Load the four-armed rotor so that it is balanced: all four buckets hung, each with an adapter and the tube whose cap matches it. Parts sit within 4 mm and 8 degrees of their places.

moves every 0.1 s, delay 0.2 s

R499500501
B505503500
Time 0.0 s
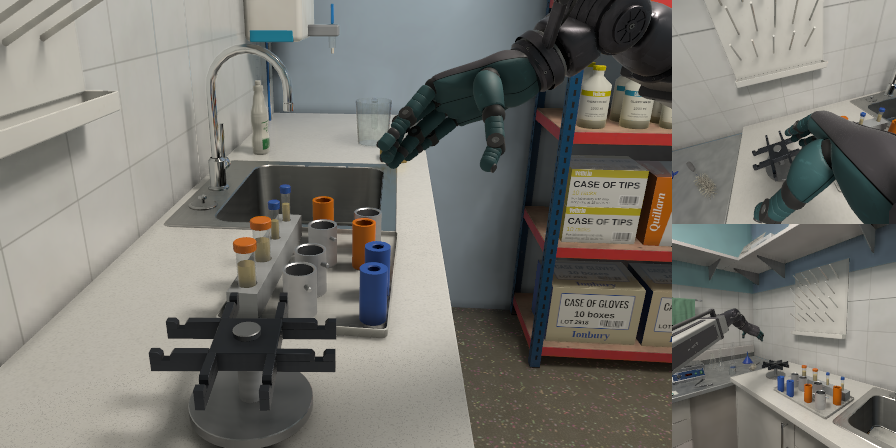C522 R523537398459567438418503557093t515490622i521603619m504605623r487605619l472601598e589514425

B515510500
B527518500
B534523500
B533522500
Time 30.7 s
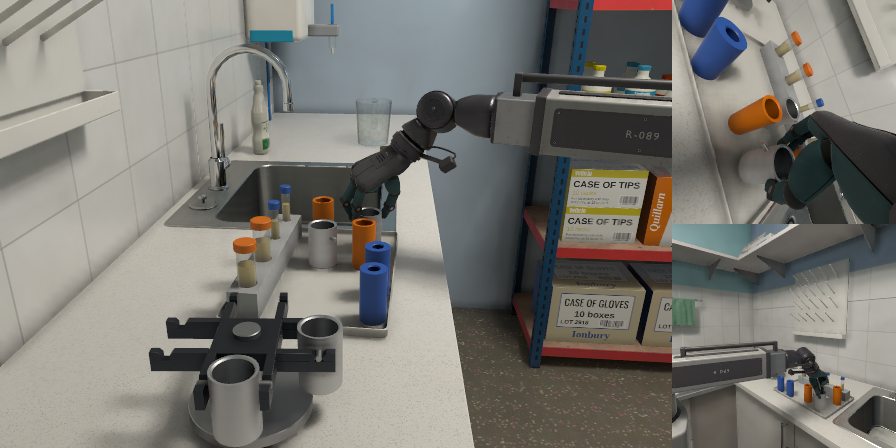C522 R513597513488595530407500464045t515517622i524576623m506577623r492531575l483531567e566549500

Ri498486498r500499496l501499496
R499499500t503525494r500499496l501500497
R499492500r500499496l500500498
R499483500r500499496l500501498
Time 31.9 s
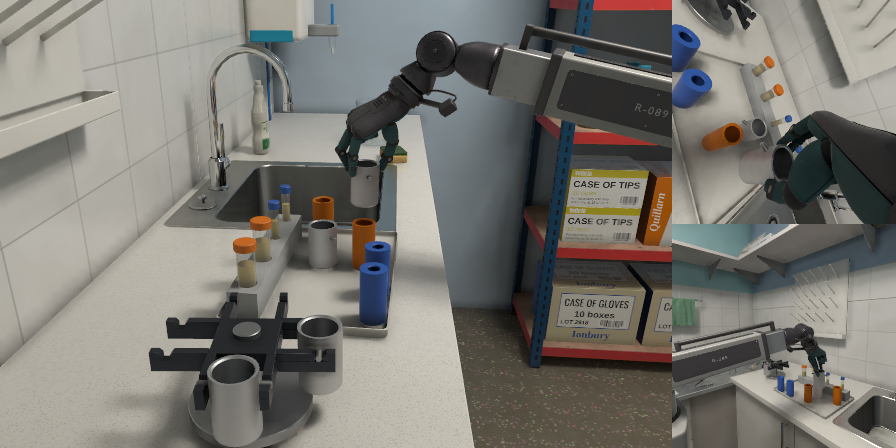C522 R510570508489595530406500465044t516516622i524575623m506576623r492528565l483531556e563527496

R472500451
R473500451499502500500
R474500451499502500500
R473500452500503501500
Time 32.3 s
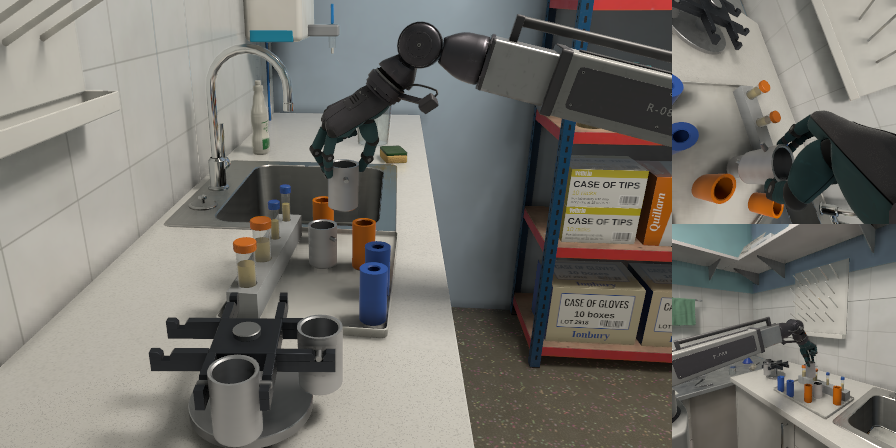C522 R499567488490595531405500469044t516516622i524575623m506576623r492528565l483531556e553524479

R473500452500503501500
R473500452
R473500452499502500500
R473499451499502500500
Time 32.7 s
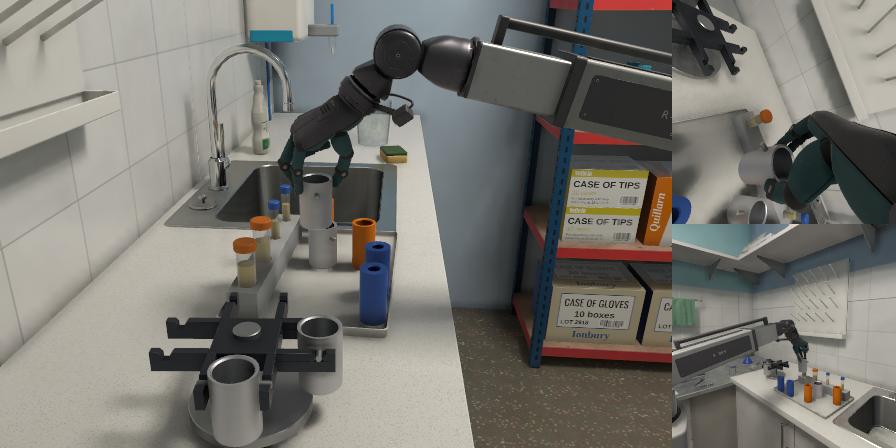C522 R488567467491595531404500473044t516516622i524575623m506576623r492528565l483531556e543524462

R473499451500502500500
R474500451500502501500
R474500452500503501500
R474500453499503500500
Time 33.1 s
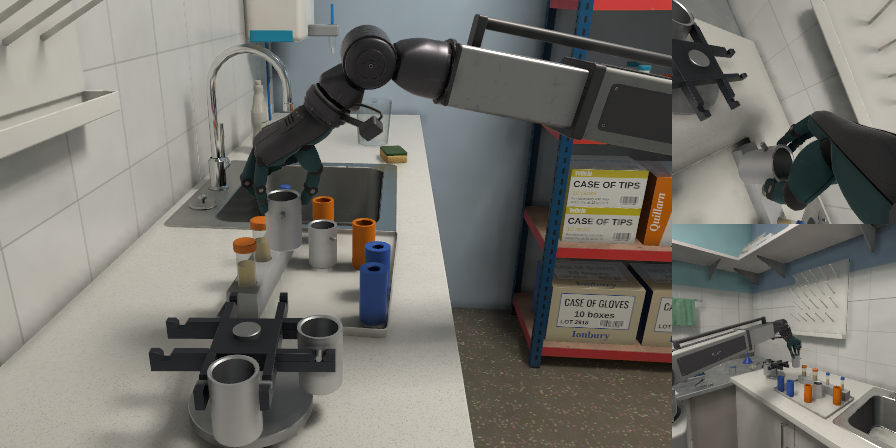C522 R477567447493595531403500476044t516516622i524575623m506576623r492528565l483531556e531524444

R473500452499502500500
R473499452500502501500
R474499452500502501500
R474499452499502500500
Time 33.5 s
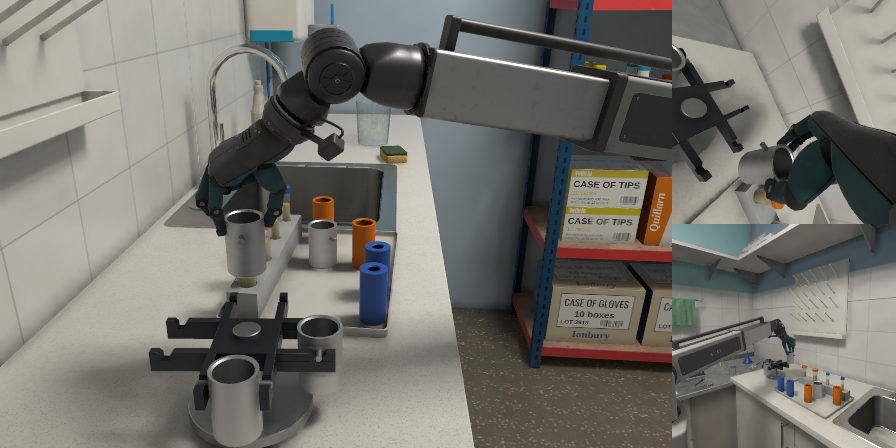C522 R466567426494595531402500480044t516516622i524575623m506576623r492528565l483531556e520524425

R475501455499502500500
R477502460500502500500
R484506471
R490508483499501501500
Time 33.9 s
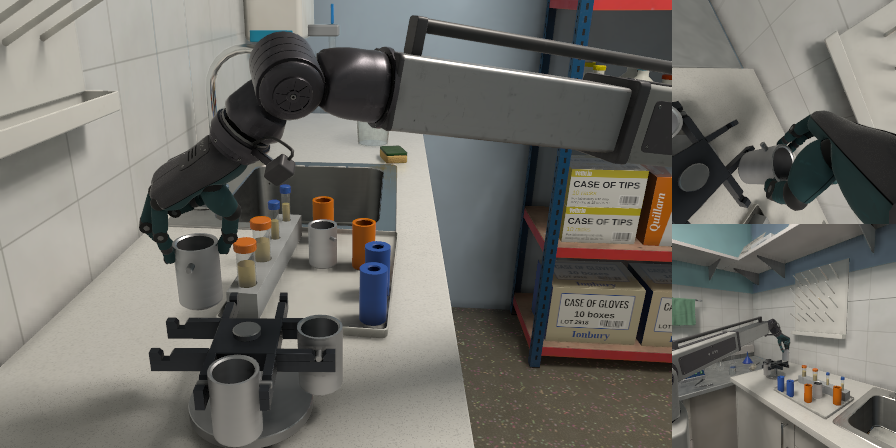C522 R455567406495595531401500483044t516516622i524575623m506576623r492528565l483531556e508523406

R496506494
R499501499
hold
hold
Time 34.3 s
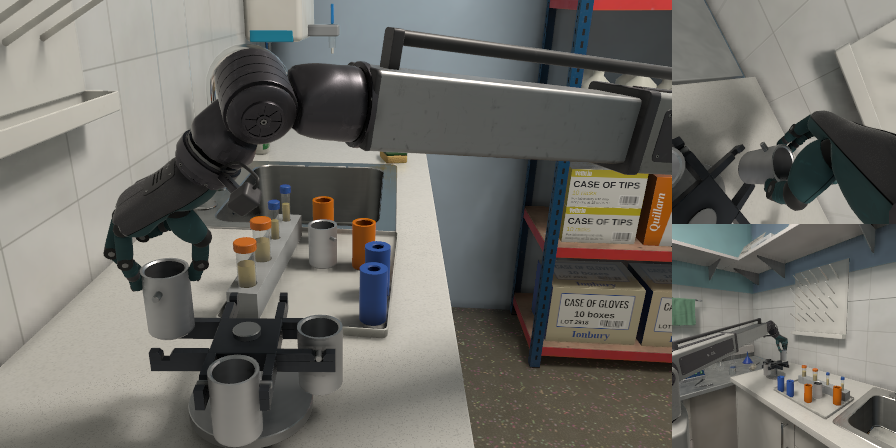C522 R450570397495595531401500485044t516516622i524575623m506576623r492528565l483531556e503526398

hold
hold
R501498502
Rt501525494m500487497r500500498
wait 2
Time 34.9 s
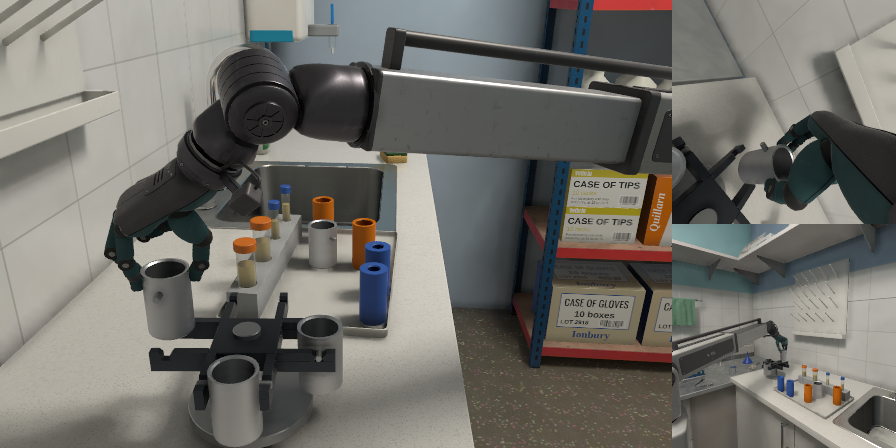C522 R451570397495595531401499485044t516516622i524575623m506576623r492528565l483531556e504526398

R500503501499500500500
R501508501
R501512501499500500500t501523494i498487498
R501515501
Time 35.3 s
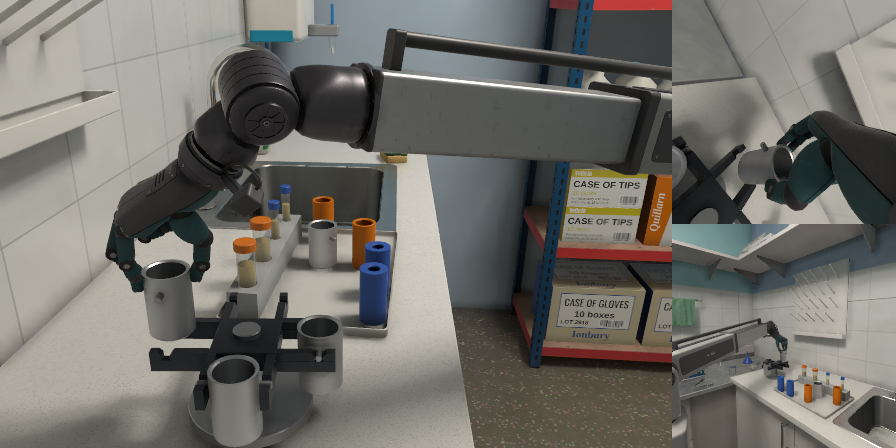C522 R451571397495595530401499485044t515516622i524575623m507576623r492528564l483531556e504526398

R500522501
R500527501
R500525501
R500519501
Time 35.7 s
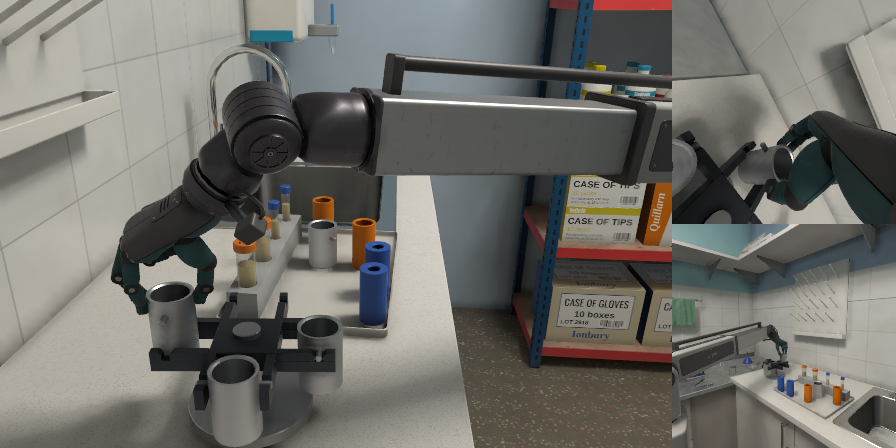C522 R451579397495595530401499485044t515516622i524575623m507576623r492528564l483531556e504532399

R500513501
R501510502
R500506501
R500502501t503524494
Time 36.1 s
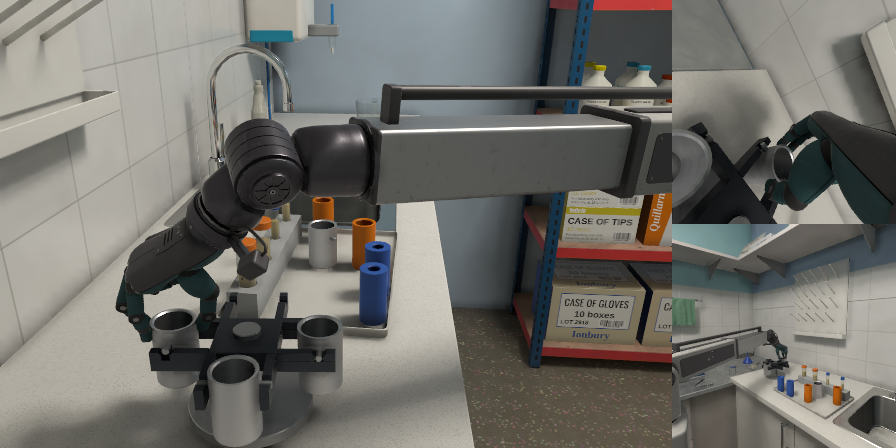C522 R451587397495595530401499485044t515516622i524575623m507576623r492528564l483531556e504540399

hold
Rt503525494
Rt502519496i499490498m499490497
R500499501t501507499i500497500m500496499r500500499
R500500501t500499500i500501500m500501500r500500501
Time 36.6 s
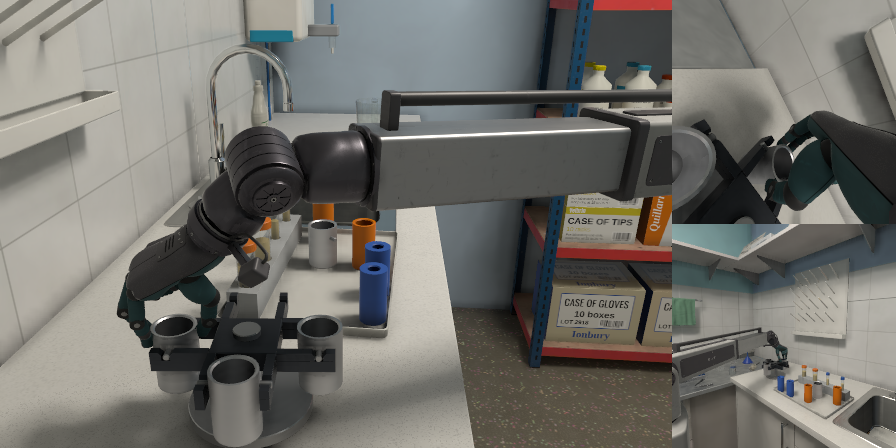C522 R451588397495595530401499484044t515516622i524575623m507576623r492528564l483531556e504541399

Rr499500500
Rt500499500m500501500r500500499
Ri500501500r500500499
Rt500497500i500503500m500503500
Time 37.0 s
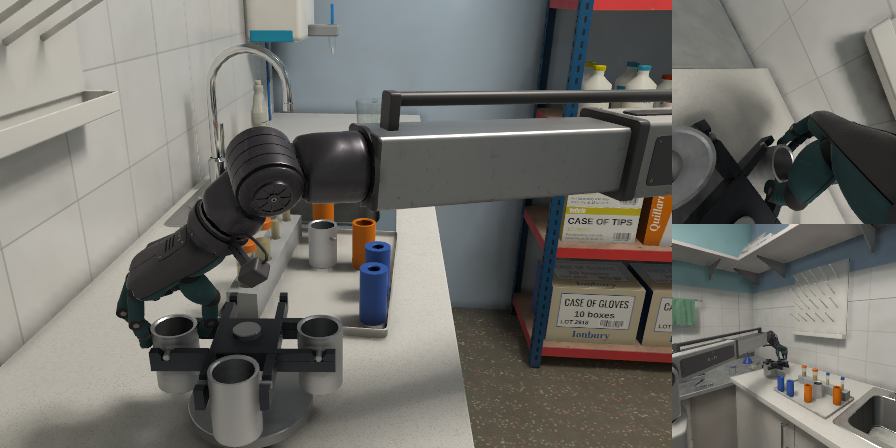C522 R451588397495595530401499485048t515514622i525577623m506578624r492528564l483531556e504542399

Rt500494500i499509500m500507500r500500503l500499504
Rt500495500i499506500m500505500r500499505l500500505
R500498501t500499500r499502508l500501509
R500491501t500502500r499501506l500500505
R501483504i500499500m500500499l500500506
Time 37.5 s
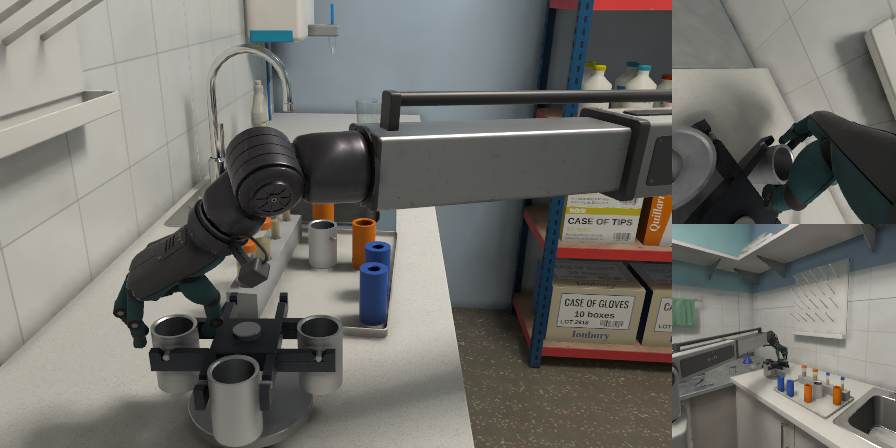C522 R451588397495595530401499485060t515509622i524584623m507584624r492528568l483531560e504542399

R507478518500498500500r500501503l500500505
R513478534500495500500t500499500i500501500m500501500r500501503
R518483547500494500500t500499500r500501502
R521491553500493499500m500501500r500501502l500501502
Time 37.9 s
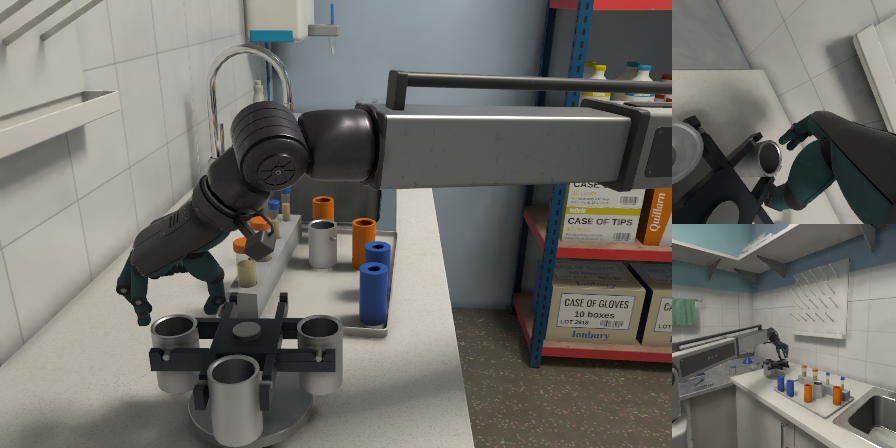C522 R453581402494595530402499483058t515511622i524584623m507584623r492530575l482531567e506537401

R523497556500493499500l500501502
R522498556501493500500
R522499556501493500500
R522500557501493500500l500501501
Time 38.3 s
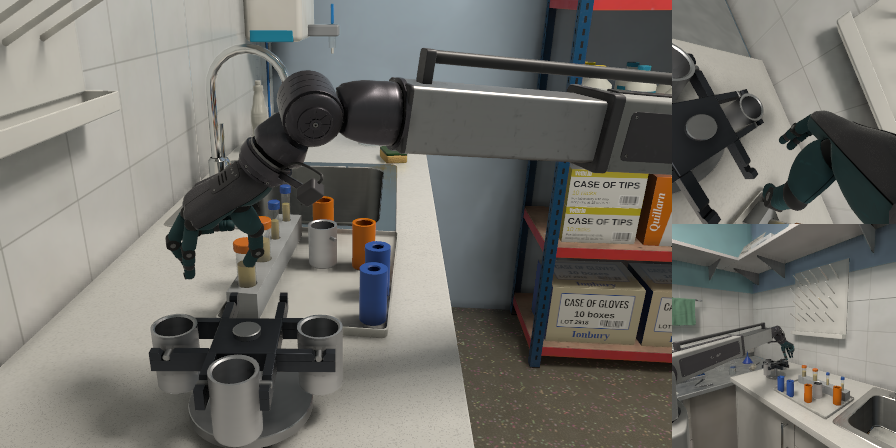C522 R462578423491595529404499473060t515510622i524585623m507585623r492531578l482532569e515533422

R522500556500493500500
R522500556501493500500
R522500556501493500500
R522500556501493499500
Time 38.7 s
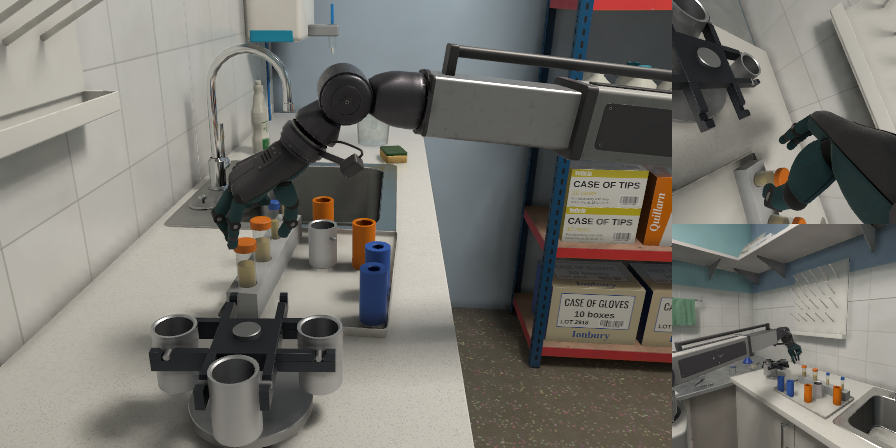C522 R471577446487595529407499463060t515510622i524585623m507585623r492531578l482532570e525533444

R522500556500493499500
R522501556500493500500
R522502556501493500500
R522505555501493500500
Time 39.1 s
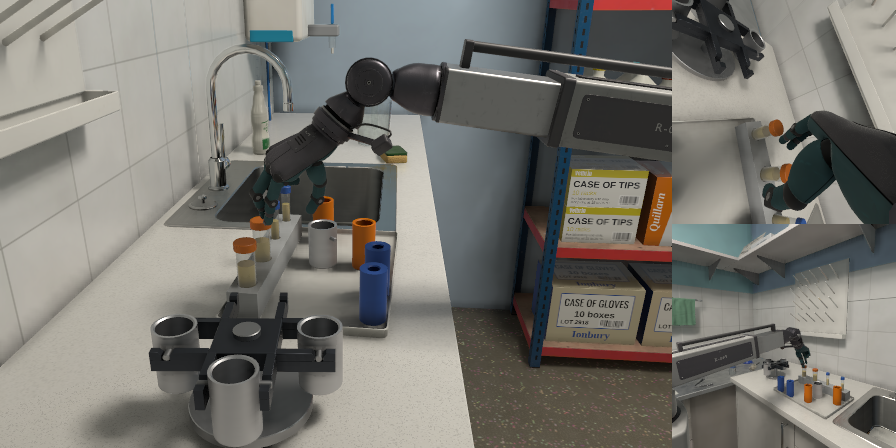C522 R480577470484595528412499453060t515510622i524585623m507585623r492531578l482532570e535533466

R520511552501494500500
R518518546501495500500
R512520530500496499500
R505519515500498499500
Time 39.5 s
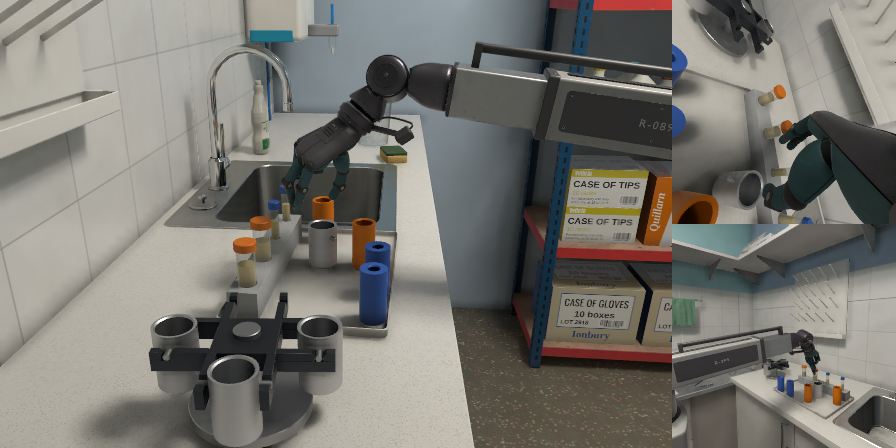C522 R489581492480594528417499445060t515510622i524585623m507585623r492531578l482532570e543535487

R501512505
hold
hold
hold
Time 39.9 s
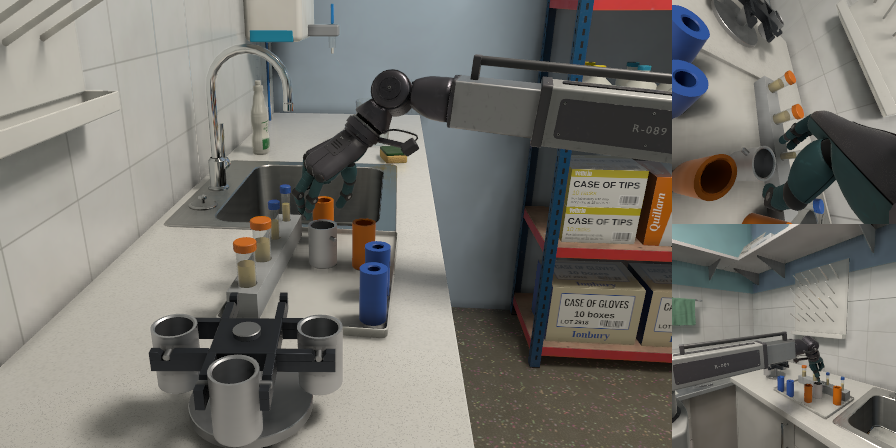C522 R492587498480594527418499442060t515510622i524585623m507585623r492531578l482532570e546541495

R499501500
hold
R499502499
hold
hold
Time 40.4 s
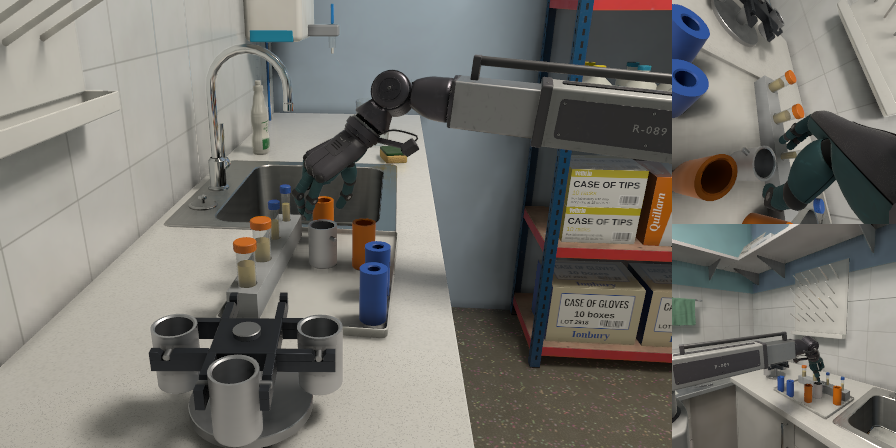C522 R492587498480594527418500443060t515510622i524585623m507585623r492531578l482532570e546541495

R499500500
hold
R499501500
R499505500500498500500
R499510500500497500500
R500515501500497500500
R500517501500497501500
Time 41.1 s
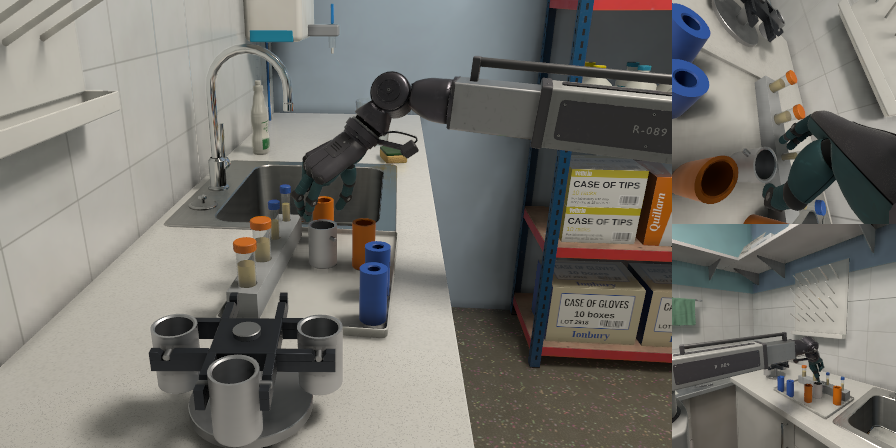C522 R491588497480594527419500442060t515510622i524585623m507585623r492531578l482532570e545542495

R500516500
R500514500
R499508500
hold
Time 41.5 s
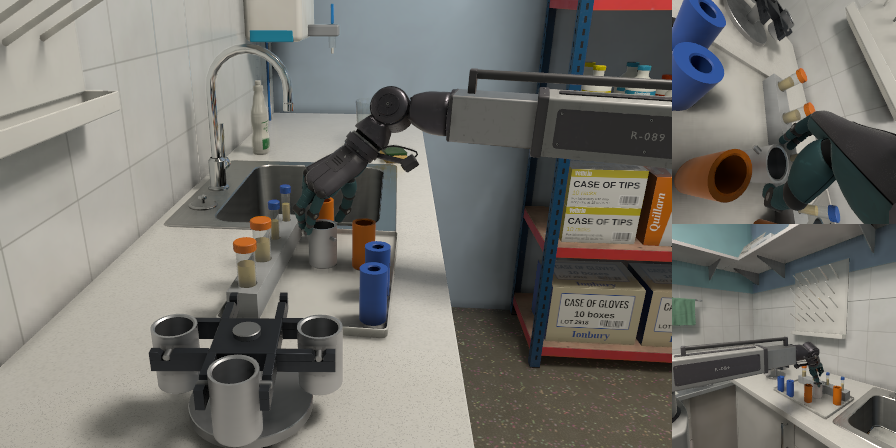C522 R491595497478594527421499439060t515510622i524585623m507585623r492531578l482532570e546548495

hold
Rt500503500i500499500m500497500
Rt500507500i500495500m500494500
Rt500510500i500492500m500491500
Rt500510500i500490500m500495500
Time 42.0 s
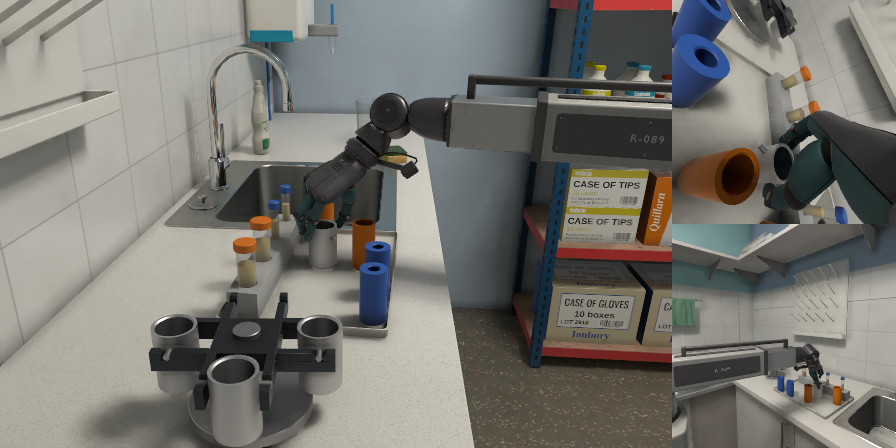C522 R491596497478594527421499439057t515511622i524584623m507583623r492531578l482532570e546549495

Rt500496500i500492500
Rt501503499i499501500m500496499r500500499l501500500
Rt502514497i499498500m499492498r500499496l501499497
Rt502525494i499494499m499489497l501499496
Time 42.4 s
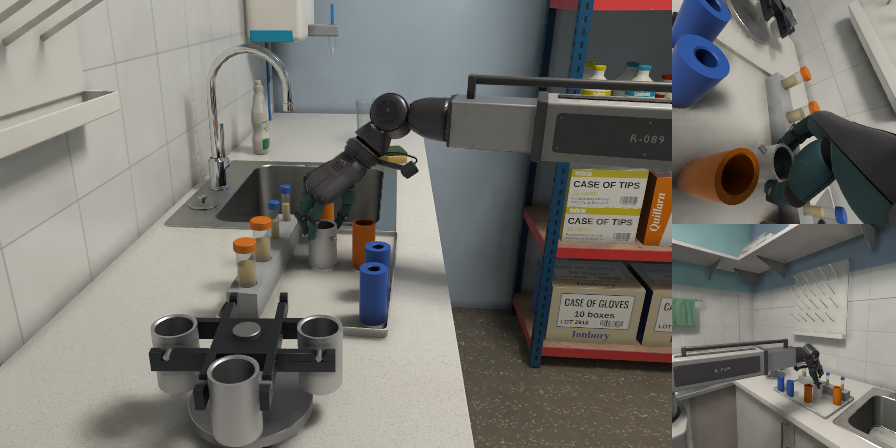C522 R491596497478594527421499439048t514514623i524577623m507578623r492531578l482532570e546549495

Rt501522495i499492499r500499496l502499496
Rt501523494i499489498m500485496r500499496l502500496
Rt501523494i499488498m500484496r500499496l501500496
Ri499488499r500499496l501499496
Rr500499496l500499496
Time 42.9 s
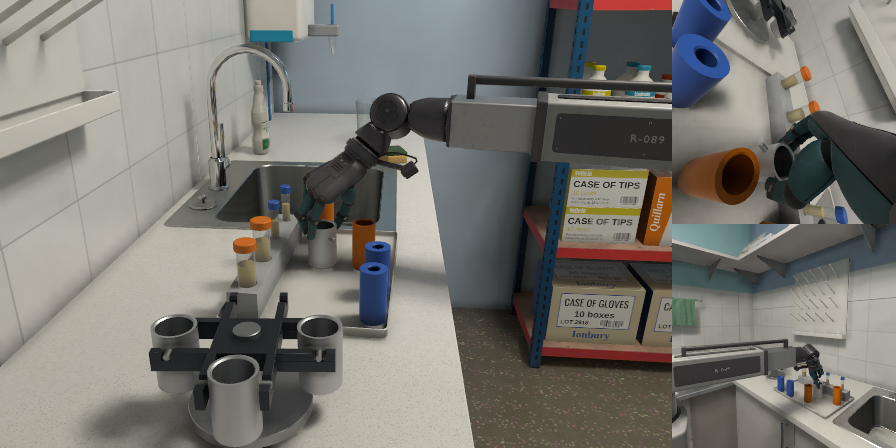C522 R491597497478594527421499439045t516518622i523578623m506577623r492530574l483531565e546549495

Rr500499496l500500496
Rr500499496
R500500501t500524494r500499496l500500498
hold
Rr500500497l501500499
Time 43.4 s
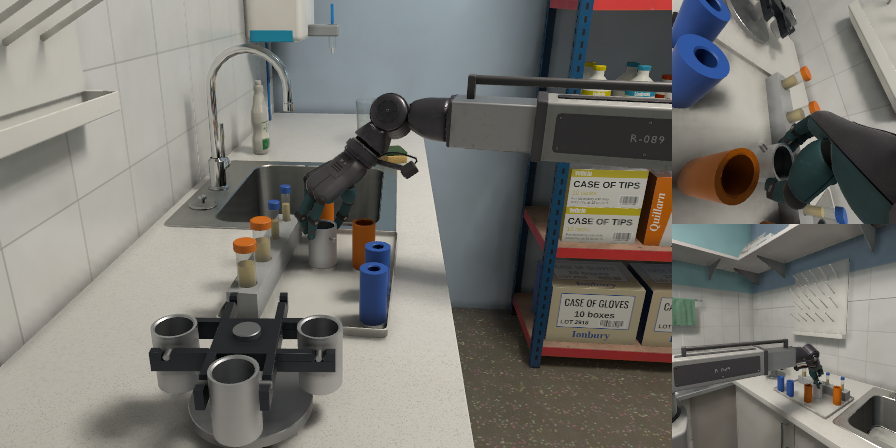C522 R491596497478594527421499439045t515517622i523577623m506577623r492528567l483531558e546549495

hold
hold
R500491500
R500481500
R499467497500499500500
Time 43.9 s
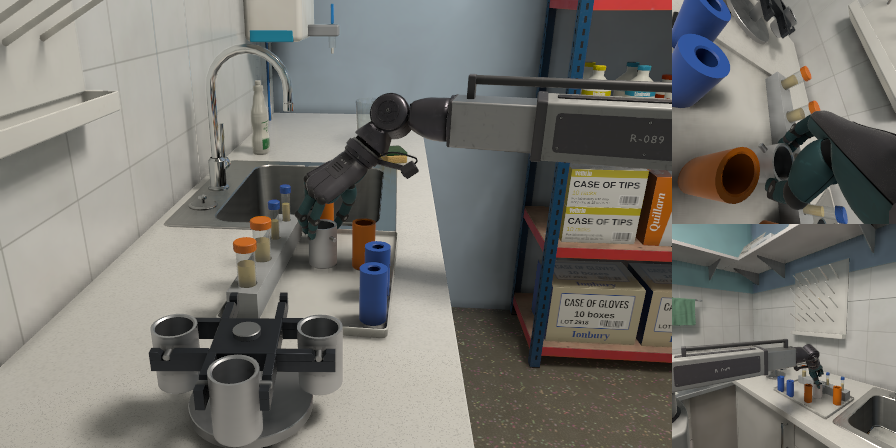C522 R491597497478594527421499439045t515517622i523577623m506577623r492528565l484531557e546549496

R497456493500497499500
R495451484500494499500
R493454474500491500500
R491463462500488500500
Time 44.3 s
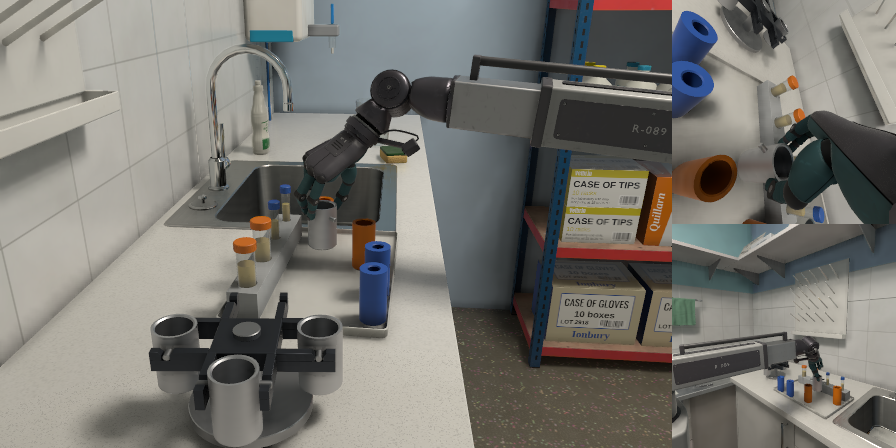C522 R491584496478594526422499437045t515517622i523577623m506577623r492528565l484531557e545539495

R489473453500485500500
R487484448499483500500
R486492446499482500500
R487497447499482500500
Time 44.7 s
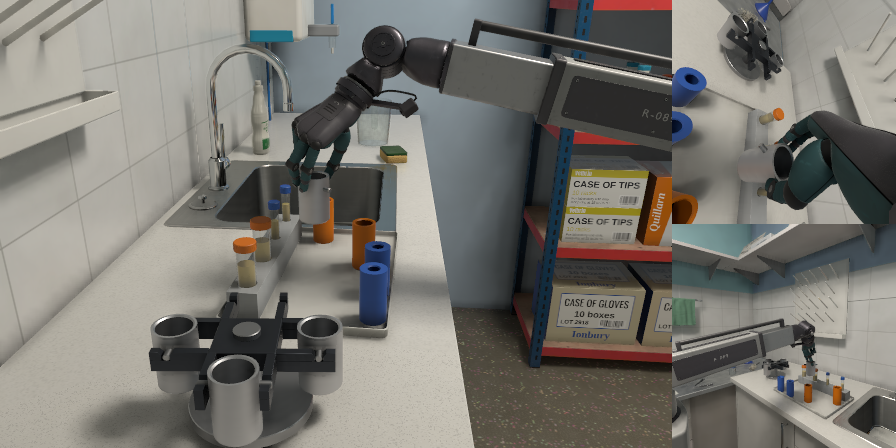C522 R488568481474594523433500425045t515517622i523577623m506577623r492528565l484531557e540526487

R487499446499482500500
R487500446499482500500
R486501446500482500500
R486501445499481500500
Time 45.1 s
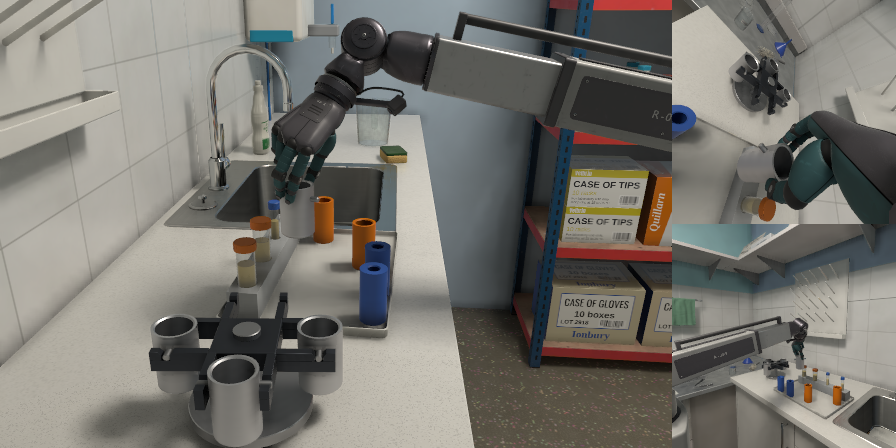C522 R482566458470594515455500411045t515517622i523577623m506577623r492528565l484531557e531524473

R487501446499482500500
R488502448499483500500
R489504453499484500500
R491506465499488500500t499524494r500501498
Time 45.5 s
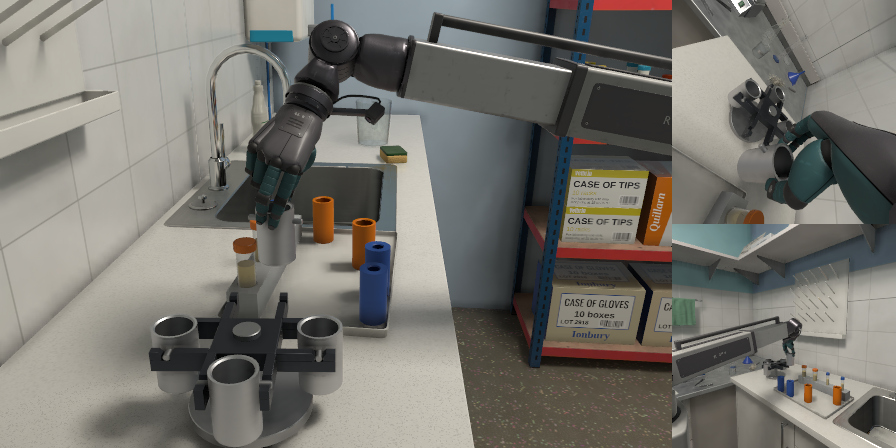C522 R477566435467594507479500402045t515517622i523577623m506577623r492528565l484531557e520524459

R494507479500492500500
R497505491
R499501498
R500499501499500500500
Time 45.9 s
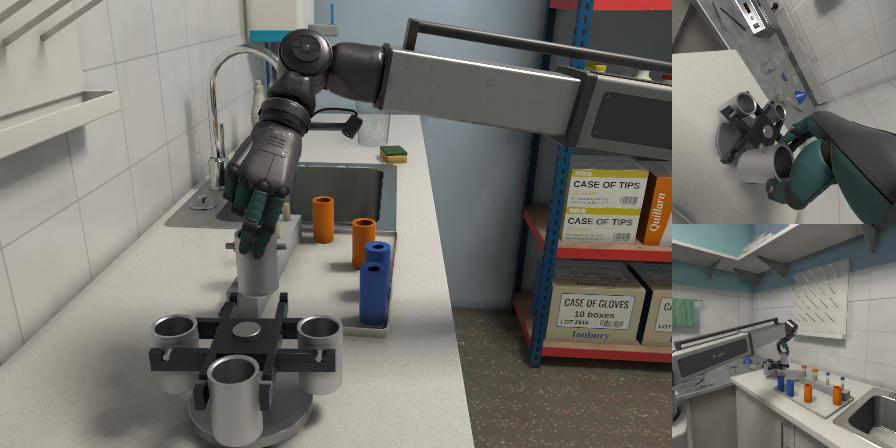C522 R473569419466594501497500400045t513517622i523577623m506577623r492528565l484531556e512525448

hold
Rt502524494r499500498
hold
hold
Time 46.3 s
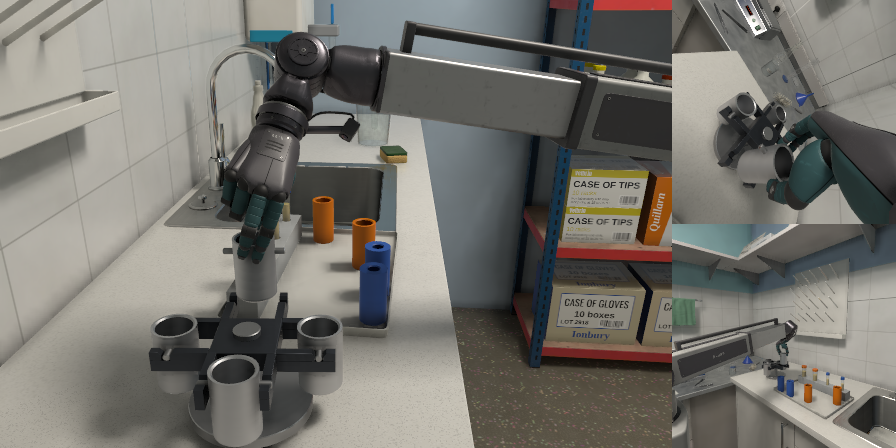C522 R473569418466594500498500400045t513517622i523577623m506577623r493529564l484531556e511526447

hold
R500499502
hold
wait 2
R500504502499501500500
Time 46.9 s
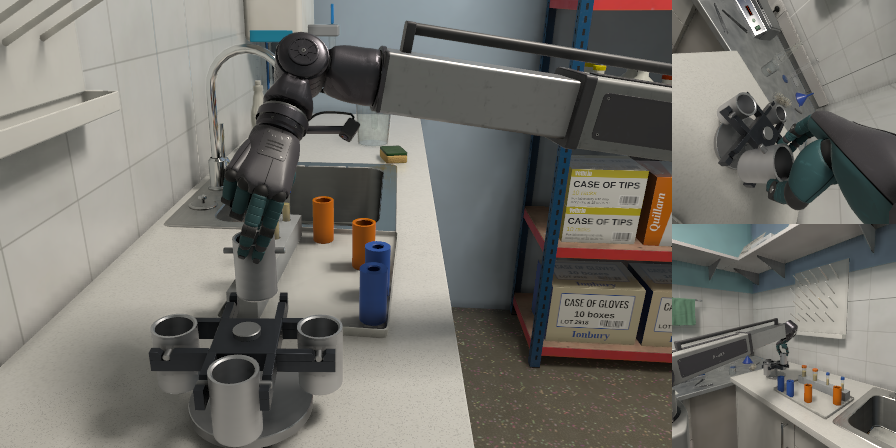C522 R473569418466594500498500400045t513517622i523577623m506577623r492528564l483531556e512526447

R500508502498501501500t503524494l500500501
R500511502
R500513501
R500521501
R501529501
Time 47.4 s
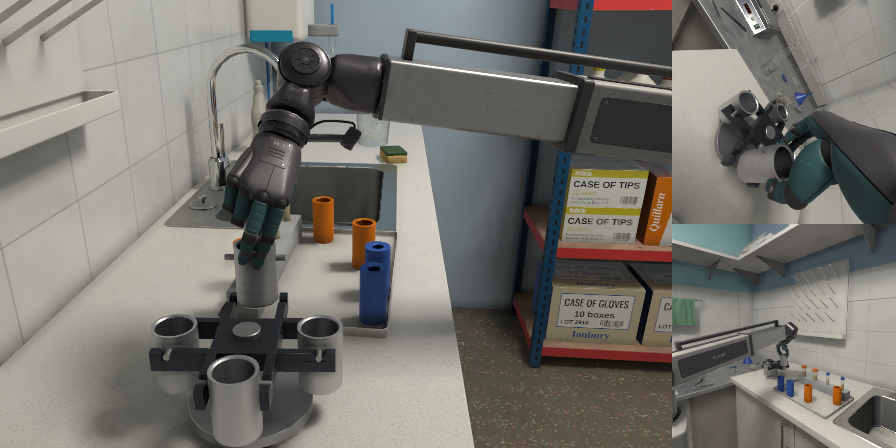C522 R473572419465594499497498400045t514517622i523577623m506577623r492528564l483531556e512529448

R500527501
R500521501
R500515501
R501512501
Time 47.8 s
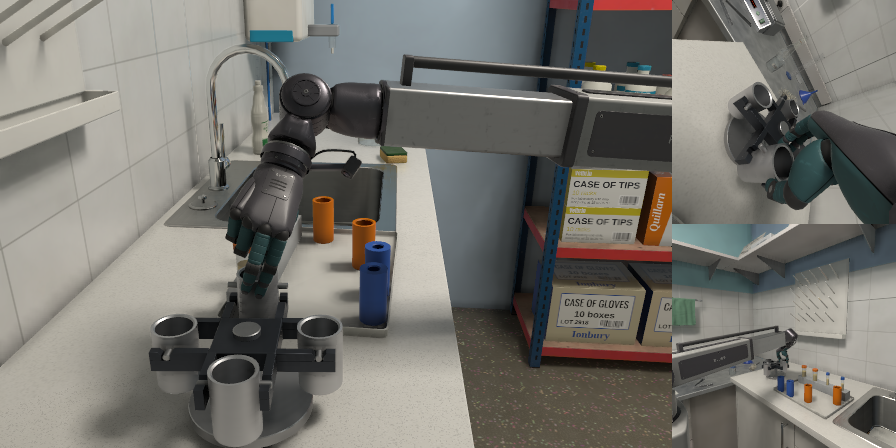C522 R473583419465594499497498400045t515517622i523577623m506576623r492528564l483531556e513538448

R500506501
hold
hold
R500500501t501518496i499492499m500489497r500500499
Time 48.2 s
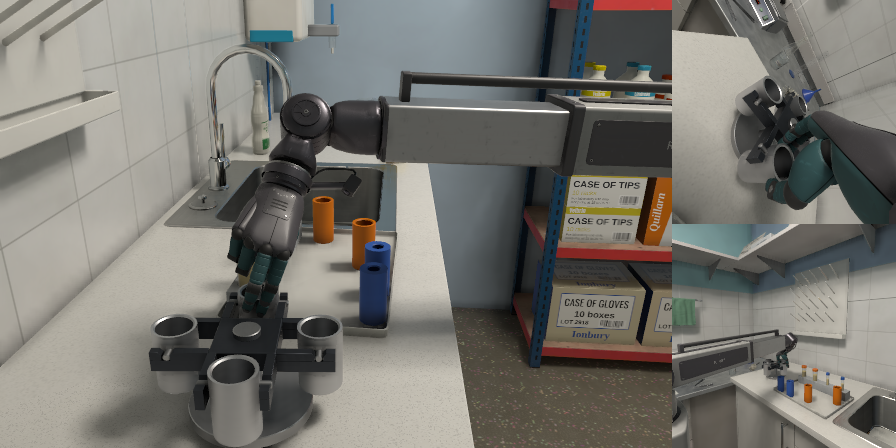C522 R473588419465594499497498400045t514517622i523577623m506577623r492528564l483531556e513543448

R500501501t500506499i500497500m500496499
Rt500499500i500501500m500501500r499500500l500500499
Rr499500500l499500500
Ri500501500m500501500r500500499l500500501
Rt501500500i500501500r501500500l501500501
Rt501497500i500503500m500503500l501500500
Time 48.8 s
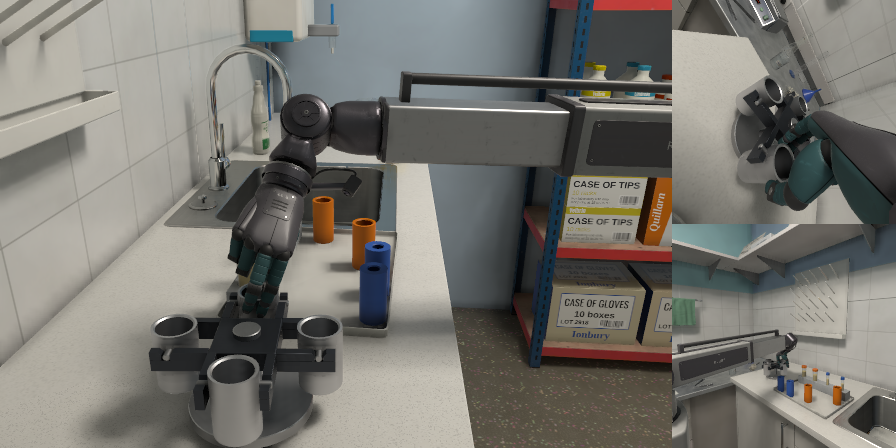C522 R473588419465594499497498400048t514515622i523578623m506578623r491528564l482531556e513543448

Rt501495500i500505500m500506500r500500503l500500502
R499499501t501496500i500504500m500505500r500499505l500500508
R499492501t500499500m500502500r499502508
R501485502r499501506l500501508
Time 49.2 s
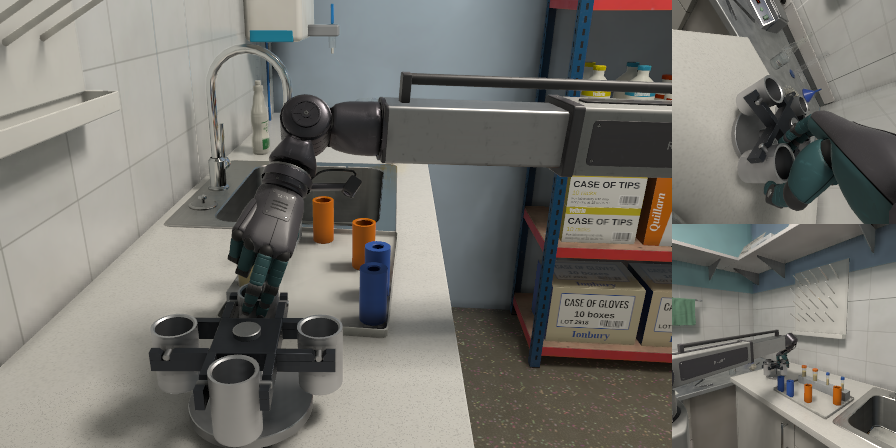C522 R473588419465594499497498400054t515512622i524581623m506582623r492528565l482531557e513543448

R509479507500502500500t500501500
R519477514500504499500t500502500i500499500m500498500r500502505l500502506
R530482523500507499500t500503500i500501500m501500500r500502504
R537490528500508499500t501507499i500498500m500497499r500501502
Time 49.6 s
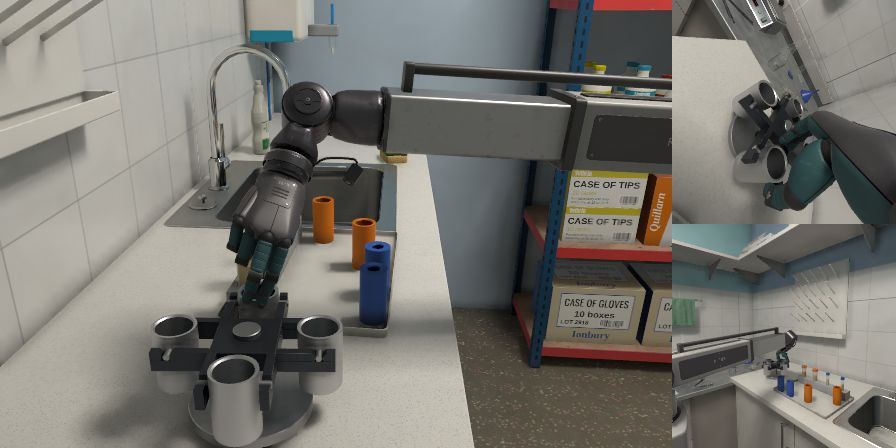C522 R474583420465594499496498400057t515511622i524583623m506584623r491529574l482531566e514538449

R541496531500509499500t500501500i500499500m500498500r500500501
R541498531501509498500t500500501i500501500m500499500l500500501
R541501531501509498500t500507499i500496500m500496500r500500498l501500500
R541504531501509498500t500499500i500499500m500499500r500500499l500500501
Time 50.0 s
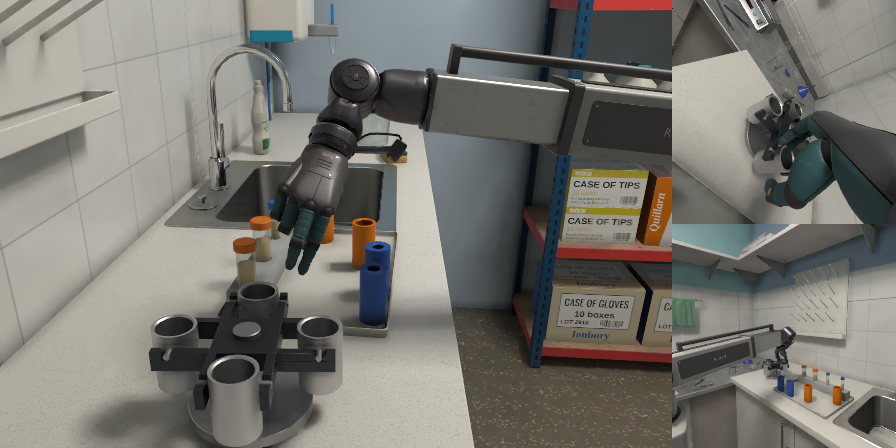C522 R489578430466594503485498401051t515516622i524582623m506581622r491531578l482532570e531534457

R538508529501509498500t500499500i500501500
R532512524500507499500t500506499i500497500m500496499r500500498l501500499
R521514516500505499500t500499500i500499500m500501500r499500500l500500501
R510514509t500501500i500501500m500499500r499500500
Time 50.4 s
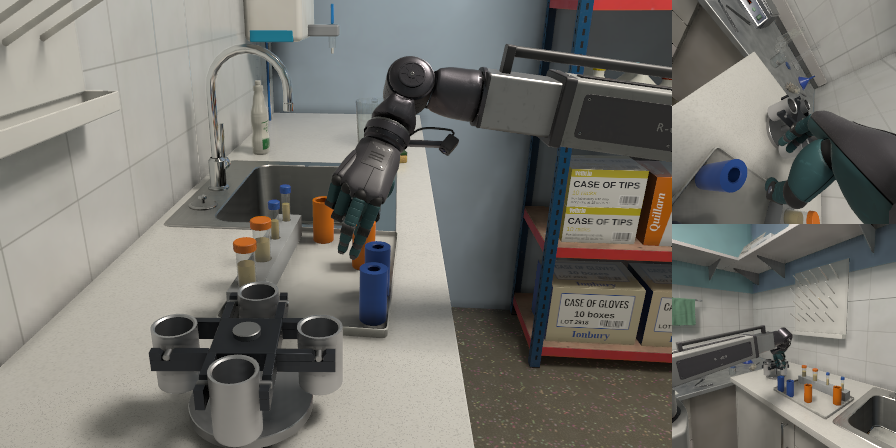C522 R506579443469595508473499404049t515516622i524582623m506580623r491531578l482532570e551535465

R503509504501501499500t500495501i500501500m500502501r500500501
Rt500497500i500499500
hold
Ri500499500m500501500
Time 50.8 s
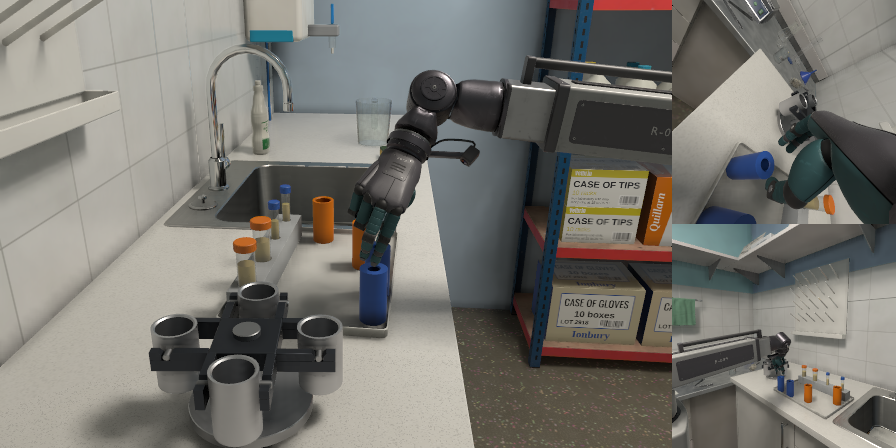C522 R512584448470595510468499405047t515517622i524581623m506579623r491531578l481532570e558539467

hold
hold
hold
R499501500
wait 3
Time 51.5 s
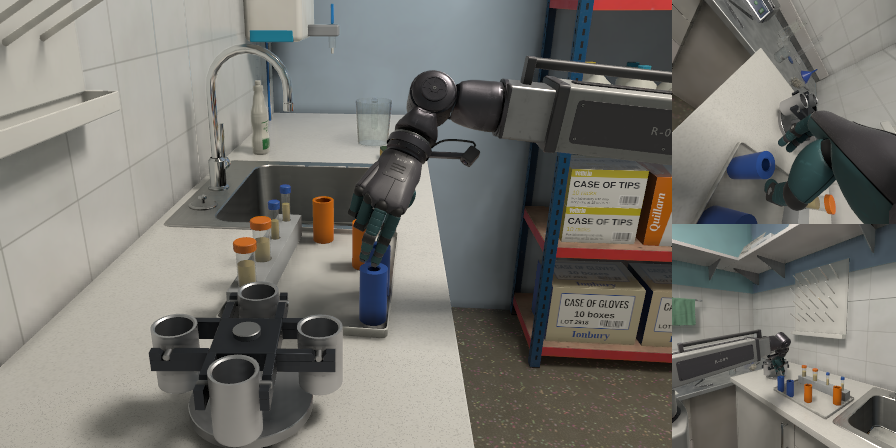C522 R512585447470595510468500405050t515515622i524580623m506580623r491531578l481532571e557539467

R498510501
R497519501499500501500
R497522501
R499520501
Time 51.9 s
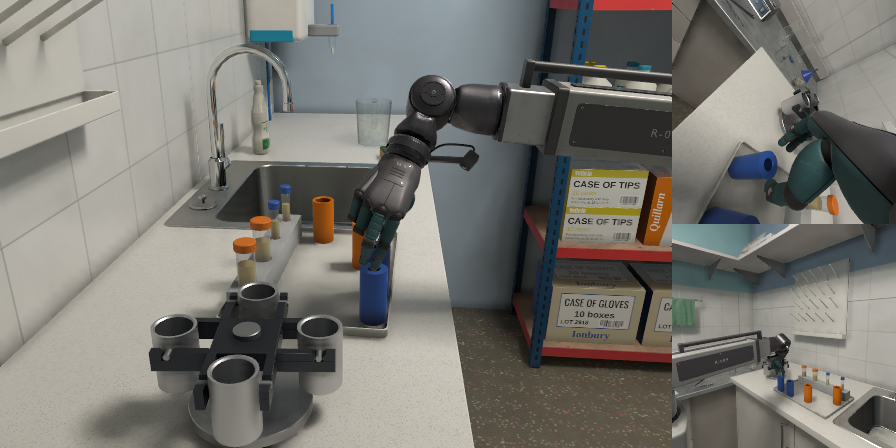C522 R512587447470595510468500405050t515515622i524580623m506580623r491531578l481532571e557540467

R499512501
R500505501
hold
Rt500501500m500498500
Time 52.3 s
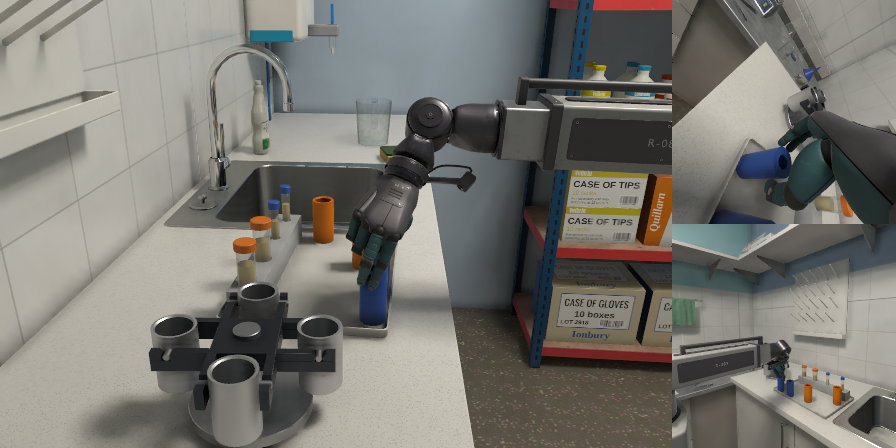C522 R511594447469595509468499405050t515515622i524580623m506580623r491531578l481532571e557547468

Rt500504500i500497500m500494500
Rt500508500i500493500m500491500
Rt500510500i500490500m500495500
Rt500508500i500495500m500494500
